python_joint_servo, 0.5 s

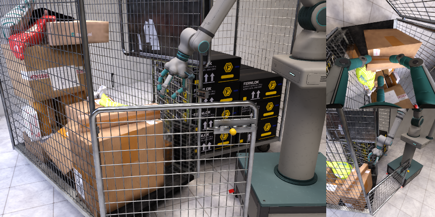R joints -3 23 34 91 -26 9 21, 665 -45 739, 41 -5 -91, 91 14 40, 70, tips 0 -40 179, 34 20 179, -47 27 179. Camera 666 1256 1138, 1 -94 -35, -100 -1 -2
arm.servo_j([-0.057, 0.405, 0.586, 1.589, -0.461, 0.163, 0.362])
arm.gripper.move(0.070)
arm.move_thumb(0.000, -0.040, 0.179)
arm.move_index(0.034, 0.020, 0.179)
arm.move_middle(-0.047, 0.027, 0.179)

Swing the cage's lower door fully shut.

arm.servo_j([-0.295, 0.107, 0.622, 1.852, -0.748, 0.305, 0.749])
arm.gripper.move(0.061)
arm.move_thumb(0.000, -0.039, 0.179)
arm.move_index(0.035, 0.020, 0.179)
arm.move_middle(-0.039, 0.023, 0.179)
